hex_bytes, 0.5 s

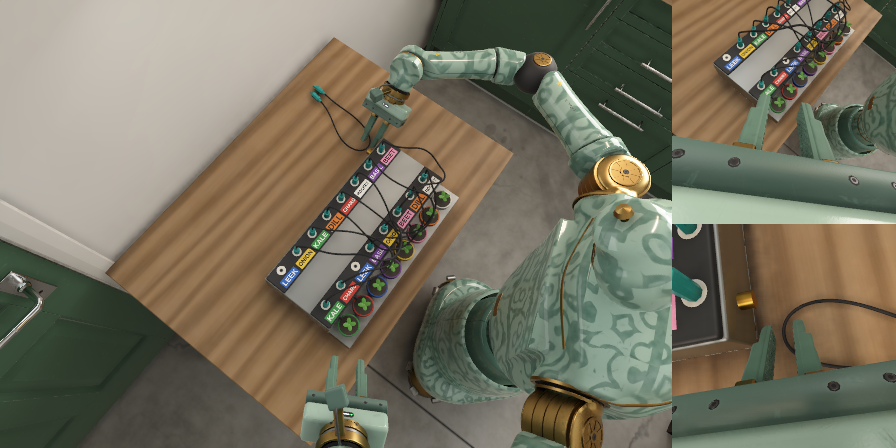R 139 1000 579, -37 77 -52, -81 1 59, 20. L 52 704 5, 9 70 71, 99 0 -14, 30. Base. Camera 1030, 5 95 32, 100 -5 0

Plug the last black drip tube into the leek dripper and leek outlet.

7DF7FB8358348007C3D16800800800800800800BA6800800800
